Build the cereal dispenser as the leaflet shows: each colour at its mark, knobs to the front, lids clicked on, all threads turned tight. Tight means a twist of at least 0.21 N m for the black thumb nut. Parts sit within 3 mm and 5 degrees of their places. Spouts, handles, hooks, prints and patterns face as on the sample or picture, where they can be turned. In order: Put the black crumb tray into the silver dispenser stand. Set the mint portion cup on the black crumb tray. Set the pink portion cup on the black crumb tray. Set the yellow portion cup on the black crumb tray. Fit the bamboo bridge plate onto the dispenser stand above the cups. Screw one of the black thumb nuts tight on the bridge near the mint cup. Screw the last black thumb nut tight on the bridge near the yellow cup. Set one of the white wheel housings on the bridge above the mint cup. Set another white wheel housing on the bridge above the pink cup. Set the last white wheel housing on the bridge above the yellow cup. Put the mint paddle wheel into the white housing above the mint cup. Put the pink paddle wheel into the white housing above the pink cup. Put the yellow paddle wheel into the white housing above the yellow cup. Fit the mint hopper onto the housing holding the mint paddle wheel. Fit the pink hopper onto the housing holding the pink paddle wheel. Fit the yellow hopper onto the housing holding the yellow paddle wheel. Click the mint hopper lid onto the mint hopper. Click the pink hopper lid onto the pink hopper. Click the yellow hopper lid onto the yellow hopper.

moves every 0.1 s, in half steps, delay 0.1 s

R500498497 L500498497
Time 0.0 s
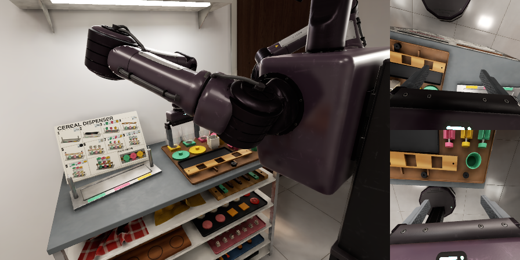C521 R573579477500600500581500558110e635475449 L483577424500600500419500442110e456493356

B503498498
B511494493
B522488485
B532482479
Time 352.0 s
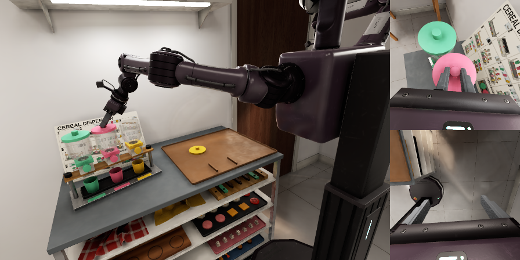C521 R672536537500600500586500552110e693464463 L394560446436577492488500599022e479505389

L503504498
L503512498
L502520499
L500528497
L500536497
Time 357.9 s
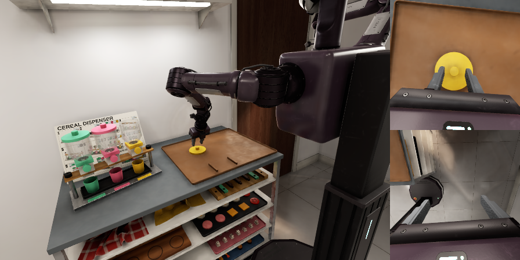C521 R673536537500600500586500552110e693464463 L492623513480591537589500546044e484519427

hold
hold
hold
L500512497
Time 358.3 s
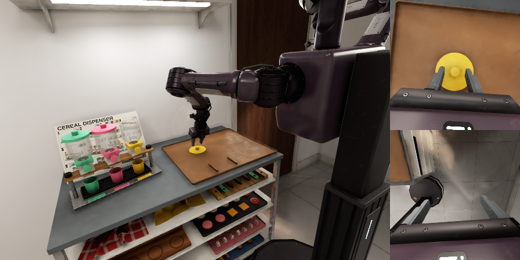C521 R673536537500600500586500552110e693464463 L492622513480591537589500546044e484519426

L502526496500502500500
L502532496
L500528497
L499516498
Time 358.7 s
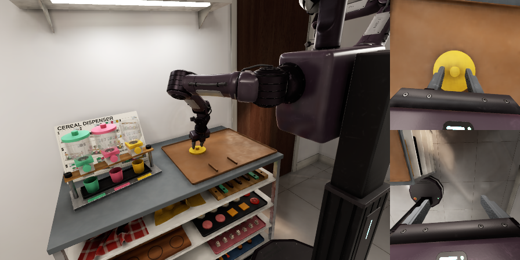C521 R673536537500600500586500552110e693464463 L492628513481591537589500545044e485522427

L500504497
hold
L500498497500500500460
L500498497500500500460
L499498498502500499460
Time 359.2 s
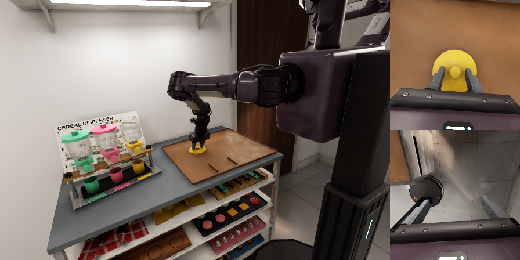C521 R673536537500600500586500552110e693464463 L492629513481591537589500545044e485523428

L499498498502500499461
hold
hold
hold
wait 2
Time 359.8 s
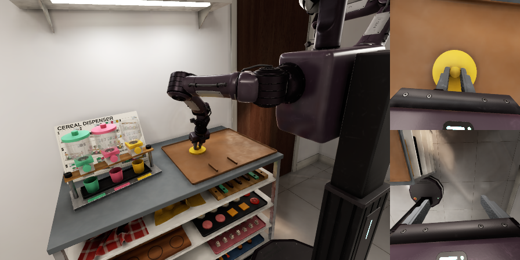C521 R673536537500600500586500552110e693464463 L492629513481591538589500545022e485523428

hold
L500486497
L500468497
L499442498
L496420495e495458484
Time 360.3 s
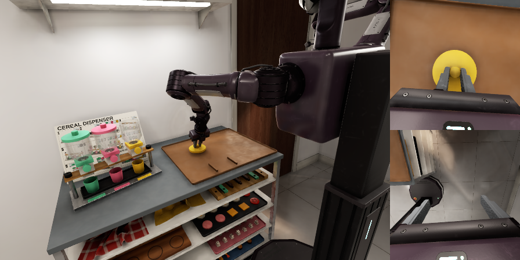C521 R673536537500600500586500552110e693464463 L492625513481591538589500545022e484522427

L491402491e494450475
L488396487498502501500e494450467
L481396484
L475398479500502500500
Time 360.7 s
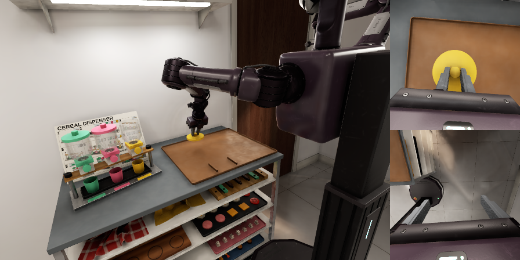C521 R673536537500600500586500552110e693464463 L490604511481590538590500544022e482512420

L467402472
L459406468500502500500
L452412461500504500500
L446418455e497480445
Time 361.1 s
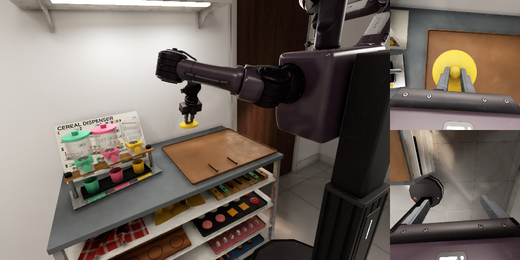C521 R673536537500600500586500552110e693464463 L482582505482590539590500543022e481505408

L439428450499502498500
L435434448498502501500
L430442444498502501500
L426448442500502500500
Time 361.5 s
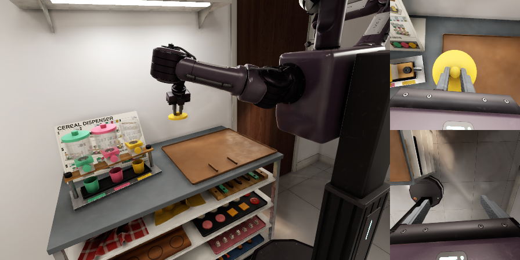C521 R673536537500600500586500552110e693464463 L468567494482591539591500541022e480502395

L425454441500502500500
L424458439500502500500
L423460437500502500500e503500470
L423464437500502500500
